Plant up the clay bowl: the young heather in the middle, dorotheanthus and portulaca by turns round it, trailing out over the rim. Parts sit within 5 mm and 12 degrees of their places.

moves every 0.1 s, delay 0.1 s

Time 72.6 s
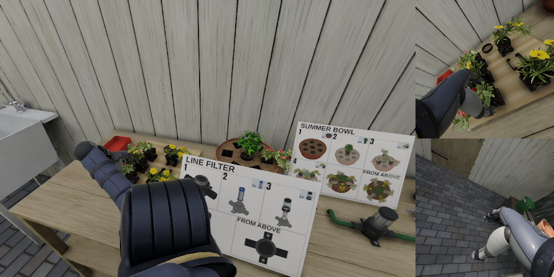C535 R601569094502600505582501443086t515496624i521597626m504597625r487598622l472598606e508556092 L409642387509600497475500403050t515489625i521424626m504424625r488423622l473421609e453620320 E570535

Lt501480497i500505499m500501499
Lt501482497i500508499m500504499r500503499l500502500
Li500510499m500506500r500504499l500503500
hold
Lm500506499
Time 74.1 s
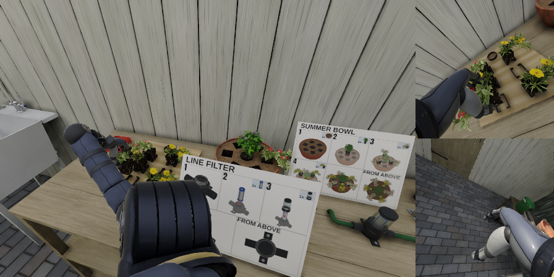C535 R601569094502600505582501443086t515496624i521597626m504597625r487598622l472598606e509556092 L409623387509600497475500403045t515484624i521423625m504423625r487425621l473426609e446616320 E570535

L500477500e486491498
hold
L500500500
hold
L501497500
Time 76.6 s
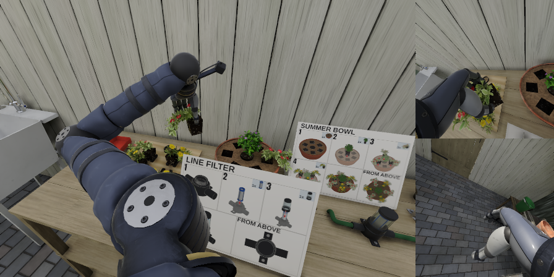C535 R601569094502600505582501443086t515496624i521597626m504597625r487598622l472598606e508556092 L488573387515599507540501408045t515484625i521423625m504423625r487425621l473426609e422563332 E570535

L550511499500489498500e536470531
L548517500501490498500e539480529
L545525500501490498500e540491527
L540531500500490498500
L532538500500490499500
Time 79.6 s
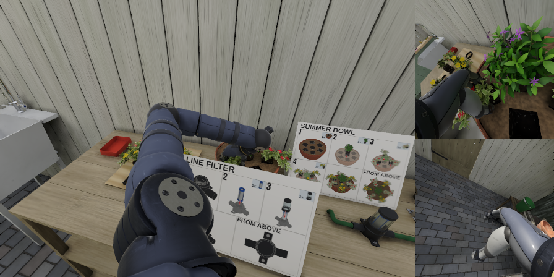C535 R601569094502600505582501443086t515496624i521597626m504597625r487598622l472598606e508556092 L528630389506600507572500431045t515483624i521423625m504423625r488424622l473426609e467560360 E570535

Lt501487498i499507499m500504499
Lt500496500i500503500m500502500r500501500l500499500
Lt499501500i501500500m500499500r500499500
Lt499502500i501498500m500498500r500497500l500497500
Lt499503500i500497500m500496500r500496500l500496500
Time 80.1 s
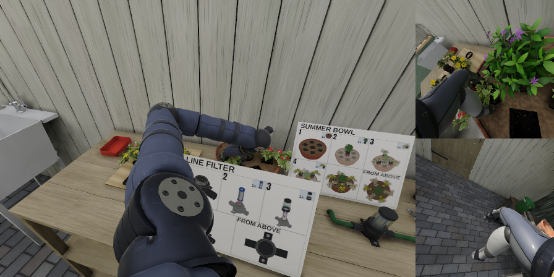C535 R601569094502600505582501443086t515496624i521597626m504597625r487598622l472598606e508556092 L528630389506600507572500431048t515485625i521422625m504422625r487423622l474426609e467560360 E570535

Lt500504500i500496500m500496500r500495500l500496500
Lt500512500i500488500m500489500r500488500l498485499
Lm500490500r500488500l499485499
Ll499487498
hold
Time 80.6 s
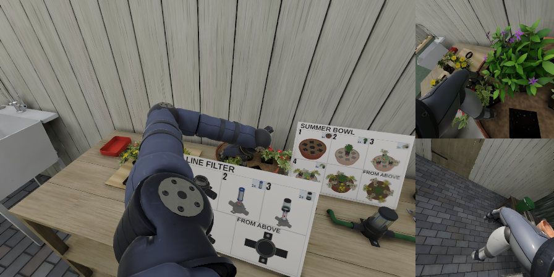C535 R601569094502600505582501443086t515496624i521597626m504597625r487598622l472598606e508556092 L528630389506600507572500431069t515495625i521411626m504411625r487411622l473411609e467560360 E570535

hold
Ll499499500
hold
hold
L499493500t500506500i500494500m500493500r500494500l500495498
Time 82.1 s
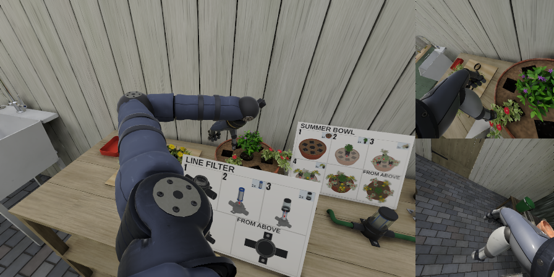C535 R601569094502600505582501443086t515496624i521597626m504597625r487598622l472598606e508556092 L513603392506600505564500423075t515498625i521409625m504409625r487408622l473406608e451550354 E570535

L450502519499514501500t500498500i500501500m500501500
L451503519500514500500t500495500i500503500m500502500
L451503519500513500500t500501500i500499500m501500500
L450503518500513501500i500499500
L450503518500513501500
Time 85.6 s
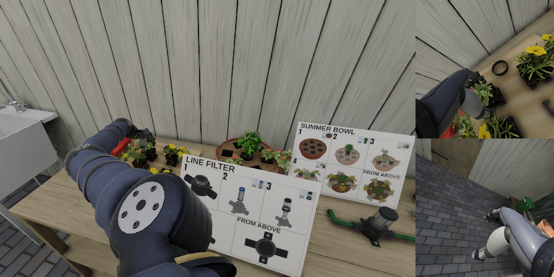C535 R601569094502600505582501443086t515496624i521597626m504597625r487598622l472598606e509556092 L421642428503600499474499403065t515493625i521413625m504412625r487412622l473409609e422576330 E570535

Lt500500499i500503500m500504500r500504500l500504501
Lt500498500i500505500m500510500r500511500l500512500
Lt499502500i500505500m500510500r500512500l500511500
Lt500501500m500505500r500510500l500509499
Li500505500m500499500
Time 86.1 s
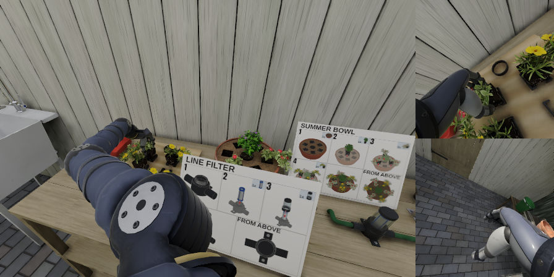C535 R601569094502600505582501443086t515496624i521597626m504597625r487598622l472598606e509556092 L421642428503600499474499403048t515486624i521422625m504423625r487423622l473421609e422575330 E570535

Lt500494500i500502500m500501500r500504500l500504500
Lt501486498i500504499m500503499r500502499
Lt501480497i500506499m500505499r500503499
Lt501483497i500507499
Lt500483497i500510498m500506499l500502500
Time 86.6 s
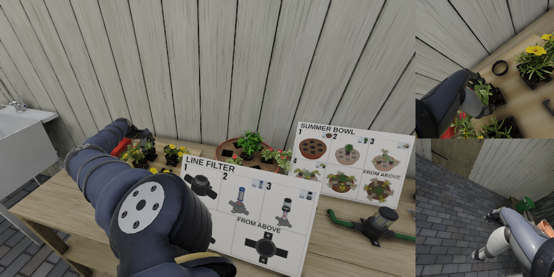C535 R601569094502600505582501443086t515496624i521597626m504597625r487598622l472598606e509556092 L421642428503600499474499403045t516484624i521423625m504424625r487425622l473426609e422575330 E570535

hold
hold
L500494500501500500500i500510499
L500487500
L500478499
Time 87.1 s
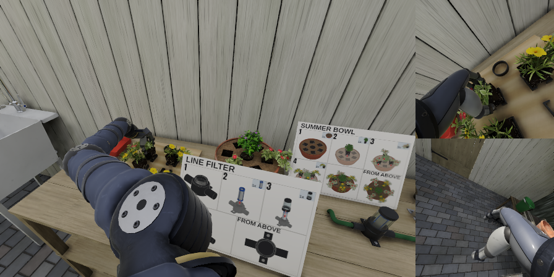C535 R601568094502600505582501443086t515496624i521597626m504597625r487598622l472598606e509556092 L421641428503600499474500403045t516484624i521423625m503424625r487425622l473427609e422575329 E570535

L500470499e492478496
L501463499e492477496
L501460500e494479496
L500460500t499483497e495479497
L500461500
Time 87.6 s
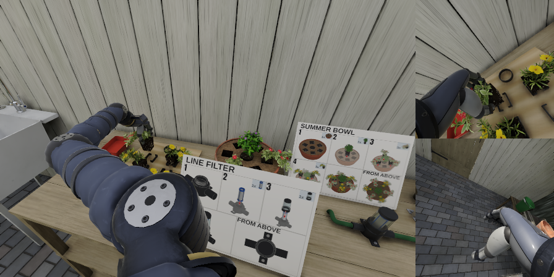C535 R601569094502600505582501443086t515496624i521597626m504597625r487598622l472598606e508556092 L421623427503600500474500403045t516484624i521424625m503424625r487425622l473427609e418566327 E570535

L501460500
L501460499
L500465499
L499472499
L500484500
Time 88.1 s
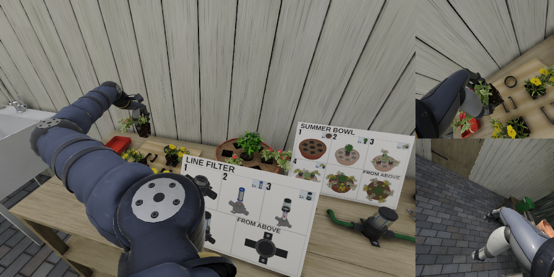C535 R601569094502600505582501443086t515496624i521597626m504597625r487598622l472598606e508556092 L421603427503600500474500403045t516484624i521424625m503424625r487425622l473427609e416555326 E570535

hold
hold
hold
L513494500500503500500
L528489501500507500500t498483497m501506499
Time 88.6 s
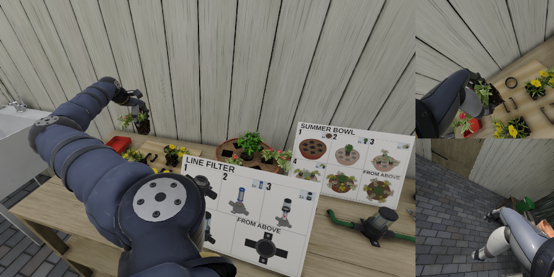C535 R601569094502600505582501443086t515496624i521597626m504597625r487598622l472598606e508556092 L422600427503600499474500404045t516484624i521424625m503424625r487425622l473427609e417554326 E570535

L541489503500510500500
L548493505500512500500
L551497506500513500500
L551501506500513500500
L551504506500513500500
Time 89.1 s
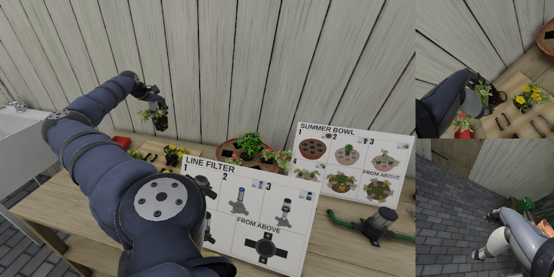C535 R601569094502600505582501443086t515496624i521597626m504597625r487598622l472598606e508556092 L445596430503600499454500411045t515484624i521424625m504424625r487425622l473427609e420552331 E570535

L551506506499514500500
L551507506499514500500
L551508505500513499500
L550509504501513499500
L550510503500513500500
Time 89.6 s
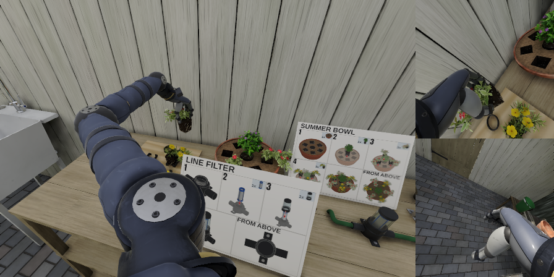C535 R601569094502600505582501443086t515496624i521597626m504597625r487598622l472598606e508556092 L473600433503600497433500425045t515484624i521424625m504424625r487425622l473427609e430554341 E570535

L550510502500513500500
L551510501500513500500
L551509500500513500500t500483497r501503500
L551509499500513500500
L550509498500513500500
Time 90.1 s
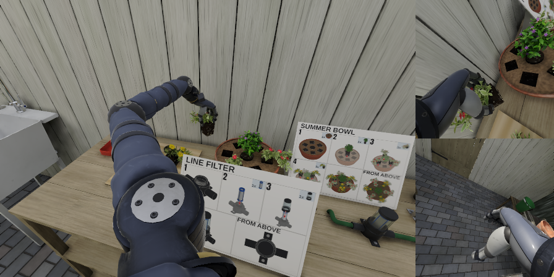C535 R601569094502600505582501443086t515496624i521597626m504597625r487598622l472598606e508556092 L501606434502600496417499444045t515484624i521424625m504424625r488425622l473427609e445556351 E570535

L550509496500513500500
L549508494500513499500
L546507493500513499500
L540506493500512500500
L534504494500511500500
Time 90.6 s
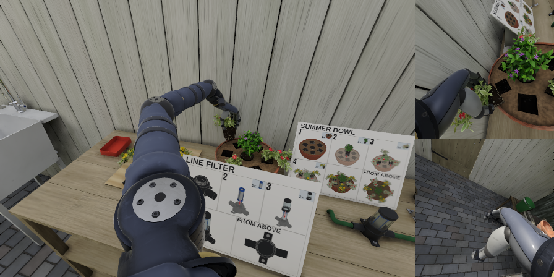C535 R601569094502600505582501443086t515496624i521597626m504597625r487598622l472598606e508556092 L527610431501600496406500467045t515484624i521424625m504424625r488425622l473427609e463556359 E570535

L527502495501508500500t501483497i499509498r500504499
L521502495501506500500
L511501497
L503500499
hold
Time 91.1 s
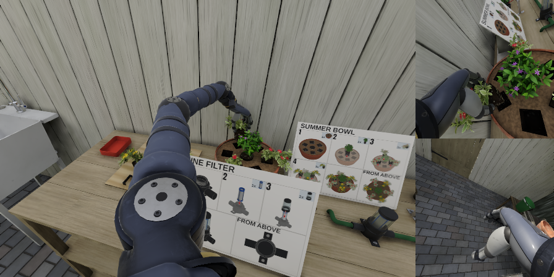C535 R601569094502600505582501443086t515496624i521597626m504597625r487598622l472598606e508556092 L538612429500600496402499478045t516484624i521424625m504424625r488425622l473427609e474557361 E570535

hold
L500500497499500500500
L499501494
L499508495
L499515498
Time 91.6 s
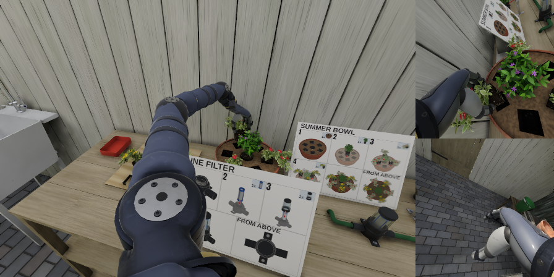C535 R601569094502600505582501443086t515496624i521597626m504597625r487598622l472598606e508556092 L538612428500600495403499478045t516484624i521424625m504425625r488425622l473427609e473557361 E570535

L500518500
L500519500
L500520499
L500519499501500500500
L501518499502501500500
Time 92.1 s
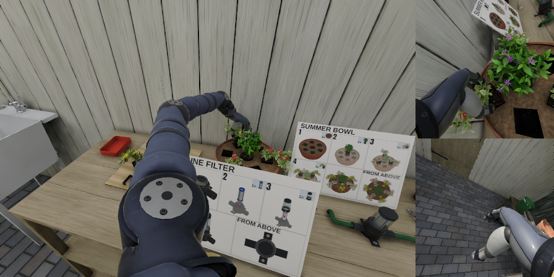C535 R601569094502600505582501443086t515496624i521597626m504597625r487598622l472598606e508556092 L538623427500600495403499478045t516484624i521424625m504425625r488425622l473427609e473559361 E570535

L501516499
L500513499501500501500
L499509500
L500504500t499483497i500509499
hold
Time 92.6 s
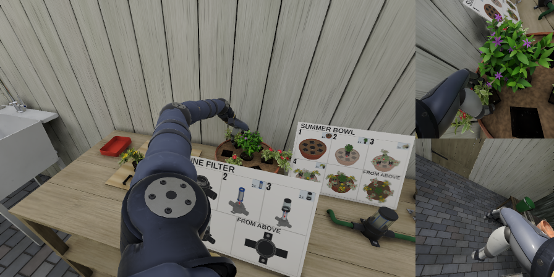C535 R601569094502600505582501443086t515496624i521597626m504597625r487598622l472598606e508556092 L538630427499600497402499478045t516484624i521424625m504425625r488426622l473427609e475561361 E570535

hold
L500500500t499487498i500507499m500504499r500502500
Lt500496500i500502500m500502500r500501500
Lt500501500i500499500m500499500r500499500l500499500
Lt500502500i500498500m500498500r500498500l500497500
Lt500503500i500497500m500496500r500496500l500496500
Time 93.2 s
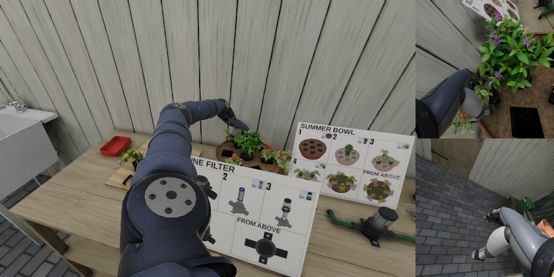C535 R601569094502600505582501443086t515496624i521597626m504597625r487598622l472598606e508556092 L538630427499600498402499478048t516486624i521423625m504424626r487425622l473427609e475561361 E570535

Lt500504500i500496500m500496500r500495500l500495500
Lt499511500i500488500m500488500r500486500l500483499
Lt499510500m500488500r500487500l500484499
Li500492500l500489498
Lt500502500
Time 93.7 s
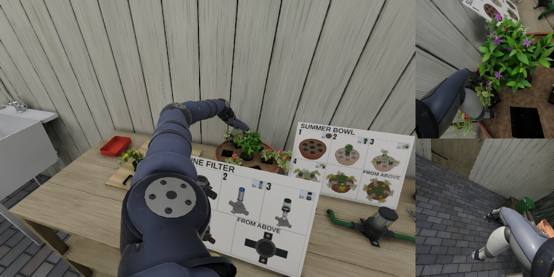C535 R601569094502600505582501443086t515496624i521597626m504597625r487598622l472598606e508556092 L538630427499600498402499478071t515497624i521410626m504411626r487410622l473408608e475561361 E570535

hold
hold
hold
L500493500t500506500i500494500m500494500r500493500l499493497
L500485500
L499477500
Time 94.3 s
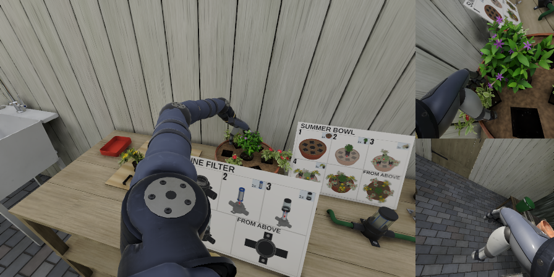C535 R601569094502600505582501443086t515496624i521597626m504597625r487598622l472598606e508556092 L538628427499600498402499478081t515501624i521405626m504406626r487405622l473406607e475561361 E570535

L499470501
L499465501
L498463501500499500500t500497500i500503500m500503500r500503500l499500500
L487461499500497500500t500495501i500501500m500501500
L474463497500495500500t500498500i500502500m500502500
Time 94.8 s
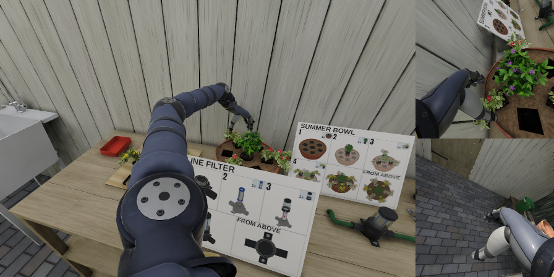C535 R601569094502600505582501443086t515496624i521597626m504597625r487598622l472598606e508556092 L537611427500600498403499477083t515502624i521405626m504404625r487403622l473405607e471557361 E570535

L460471495500492500500t500495501i500501500
L452481494500490499500t500489501i500505501m500503500e454501485
L449489494499489499500t500499500i499500500m500501500
L449493493499489500500t500495500i500503500m500502500
L448495493499489500500t499507499i500498499m500499500
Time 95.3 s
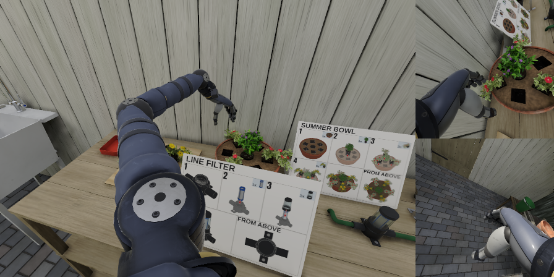C535 R601568094503600505582501443086t515496624i521597626m504597625r487598622l472598606e509556092 L514598424501600498408500461073t515495625i521407626m504407625r487405622l472406607e450555354 E570535

L448495493500489500500
L448495493500489500500t500506499
L448495493499489500500
L448495494499489500500
L448495494499489500500
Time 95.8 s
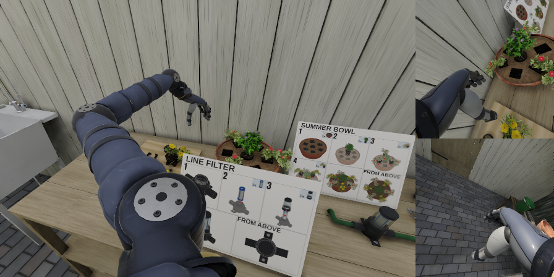C535 R601568094502600505582501443086t515496624i521597626m504597625r487598622l472598606e509556092 L488595421501600498417500444080t515500624i521406625m504406625r487405622l472406607e430553341 E570535

L448495494500489500500
L448495493500489500500
Re500500499 L447495493500489500500e484520479
L447495493499489500500
L448496494499489500500
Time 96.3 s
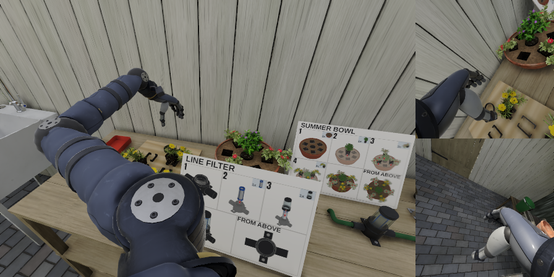C535 R601568094502600505582501443086t515496624i521597626m504597625r487598622l472598606e509556092 L457592417503600498432501426080t515501624i521406625m504406625r487405622l472406607e418555328 E570535

L448498494500489500500
L448500494500489500500
L448503493500489500500
L449509494500489500500
L451516494500489500500
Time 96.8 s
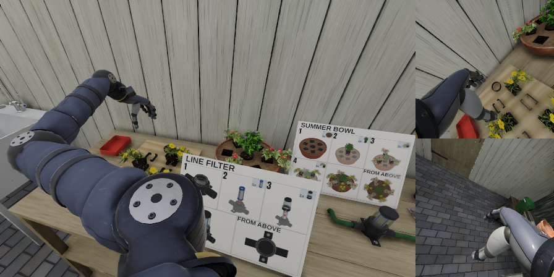C535 R601568094502600505582501443086t515496624i521597626m504597625r487598622l472598606e509556092 L428592413503600498449500414080t515501624i521406625m504406625r487405622l472406607e411558318 E570535

L455524495500489500500
L459531495500490501500
L469537496500490501500
L479541497500491500500
L489539499500494500500
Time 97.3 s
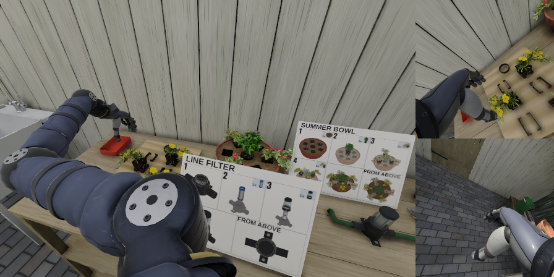C535 R601568094502600505582501443086t515496624i521597626m504597625r487598622l472598606e509556092 L407608410504600499467500406080t515501624i521406625m504406625r487405622l472406607e409564312 E570535

L495531500500496500500
L498518500
hold
hold
hold
